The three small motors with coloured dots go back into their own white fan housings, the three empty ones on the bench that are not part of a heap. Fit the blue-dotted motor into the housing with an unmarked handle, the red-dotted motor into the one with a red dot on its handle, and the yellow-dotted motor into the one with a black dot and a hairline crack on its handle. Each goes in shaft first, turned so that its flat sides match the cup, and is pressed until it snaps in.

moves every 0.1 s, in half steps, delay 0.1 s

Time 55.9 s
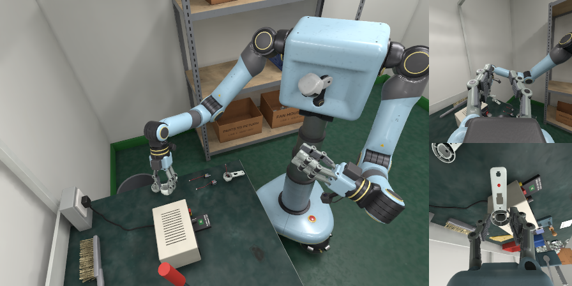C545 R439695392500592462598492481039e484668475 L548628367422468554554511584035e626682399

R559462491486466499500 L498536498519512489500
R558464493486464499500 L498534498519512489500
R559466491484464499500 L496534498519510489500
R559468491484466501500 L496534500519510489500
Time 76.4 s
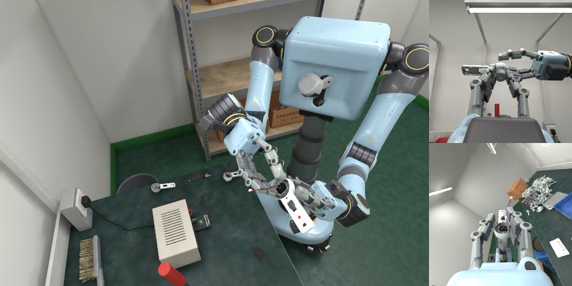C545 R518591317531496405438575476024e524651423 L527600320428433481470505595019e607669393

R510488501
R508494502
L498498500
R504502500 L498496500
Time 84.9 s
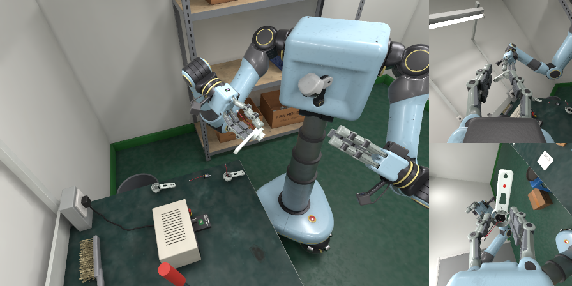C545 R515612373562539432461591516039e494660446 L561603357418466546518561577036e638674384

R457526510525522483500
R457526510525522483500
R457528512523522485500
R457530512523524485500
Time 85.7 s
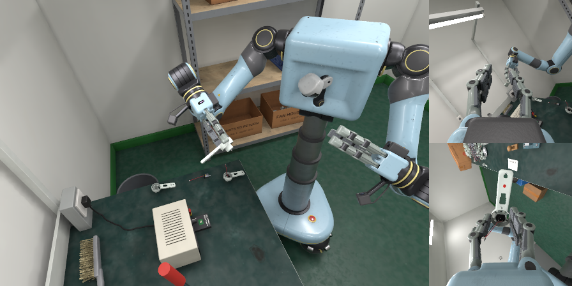C545 R495625377548551429496583556039e483661461 L561603357418465546518561577036e638674384

R457532510523526485500
R457534510521526487500
R457534512521526487500
R457534512521526485500
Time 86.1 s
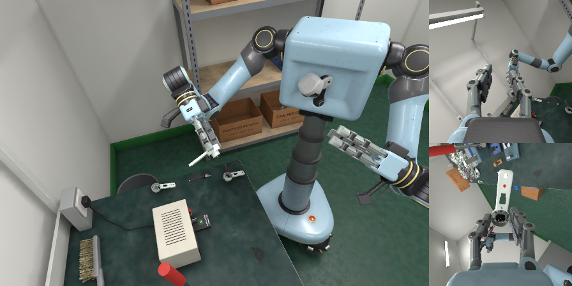C545 R486633379540558429517571568039e480661467 L561603357418465546518561577036e638674384

R457536510521528485500
R469528508517522491500
R486512505
R498502502502502500500
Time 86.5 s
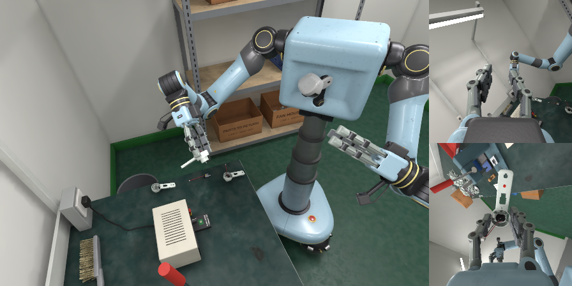C545 R478639381534564431535560572039e478661471 L561603357418466546518561577036e638674384

hold
hold
R484516505506512494500
R465532508515524489500
R457540510519528485500
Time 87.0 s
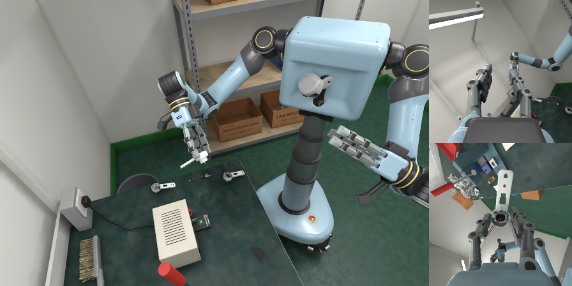C545 R476642382531566431541556572039e478661473 L561603357418465546518561577036e638674384

R457540510521530487500
R459542510519530489500
R461542510519530489500
R459544512519530487500
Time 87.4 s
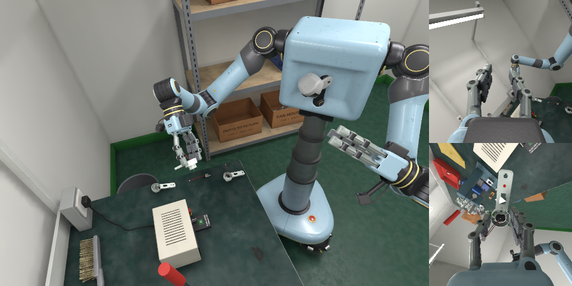C545 R467650383524572435559542569039e478662475 L561603357418465546518561577036e638674384

R459544510517530489500
R461546510517530491500
R461546510517532491500
R461548508517532491500
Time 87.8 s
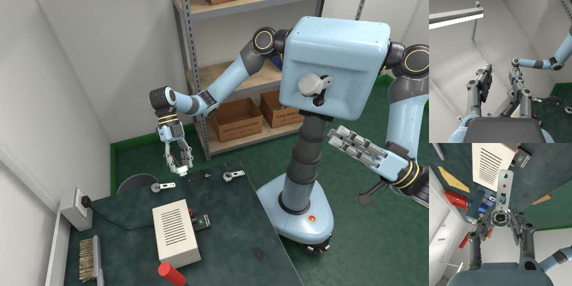C545 R457662386516579441579526556039e478663477 L561603357418466546518561577036e638674384

R461548508517532491500
R461550510517532491500
R461550510515532491500
R461550510514532493500
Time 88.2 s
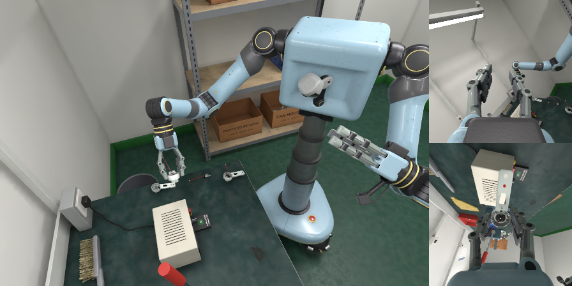C545 R448673387509585448592513538039e480664476 L561603357418466546518561577036e638674384

R463552510514534495500
R463554508514534495500
R463554508514534495500
R461554508514534495500
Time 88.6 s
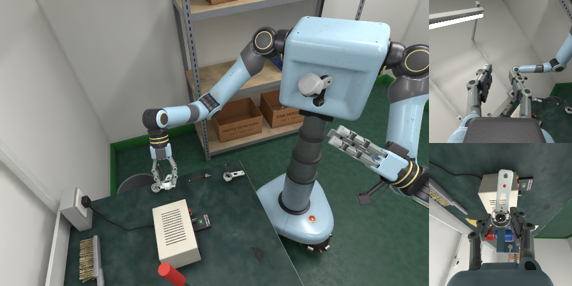C545 R440685389502590457599505514039e481666473 L561603358418466546518561577036e638674384

R461554508514534497500
R463554508514534497500
R463556508512534497500
R461558508512534499500
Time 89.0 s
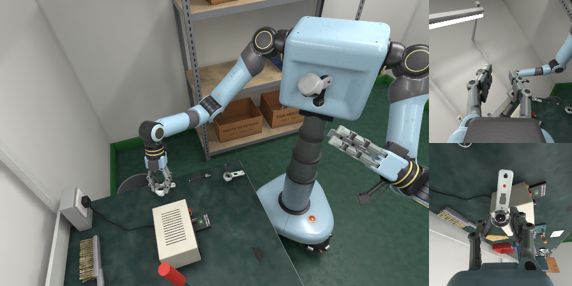C545 R432697391496594467599501489039e483665469 L561603357418466546518561577036e638674384

R461558508512534501500
R462558506512534501500
R462558506512534501500
R468556506510530501500
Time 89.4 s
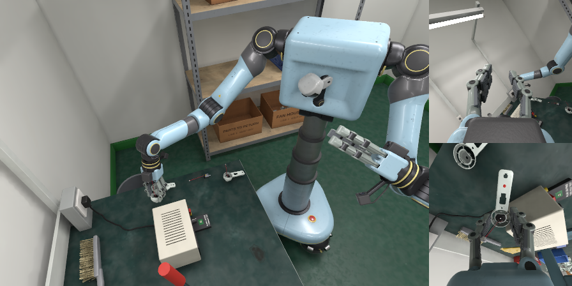C545 R423711393490597478593501464039e484662462 L561603358418466546518561577036e638674384

R474554505508524502500
R484552503506516502500
R492546502
R498532500500502502500
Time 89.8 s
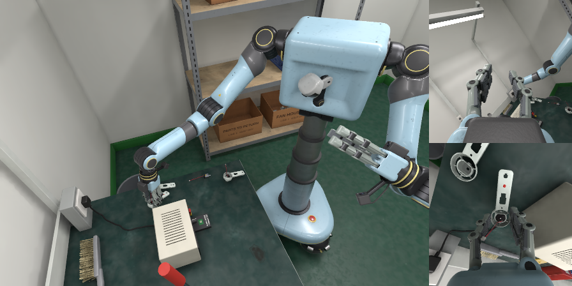C545 R418724394487598486586504450039e484658456 L561603357418465546518561577036e638674384

R500518498
R500510500
hold
hold
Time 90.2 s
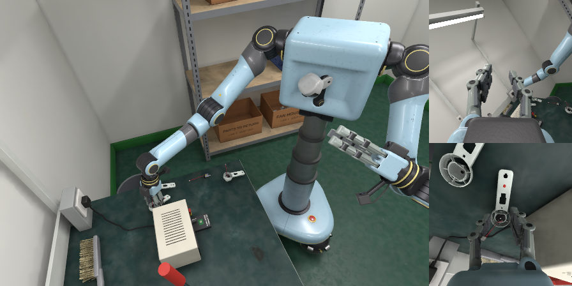C545 R418728394486598486586505449039e484658455 L561603357418465546518561577036e638674384

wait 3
R500500500
R500502500
R500504500
R502504500
